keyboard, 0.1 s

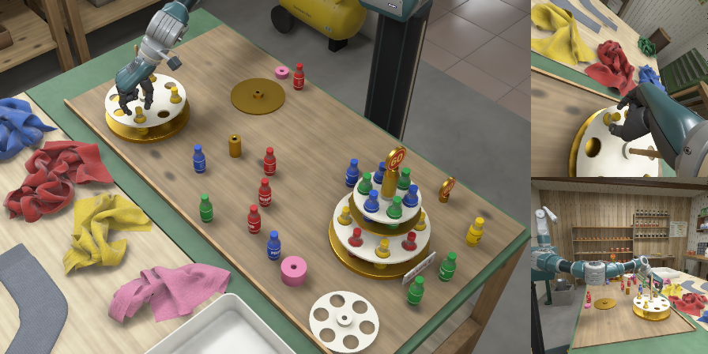R -328 1084 1230, 0 100 0, -89 0 -46, 18, tips 15 23 125, 15 70 125, 7 42 70, -10 40 63, -22 40 56. Base. Camera 1193, 0 74 67, 100 0 0

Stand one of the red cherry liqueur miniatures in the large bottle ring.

> s1 middle -1 2 3
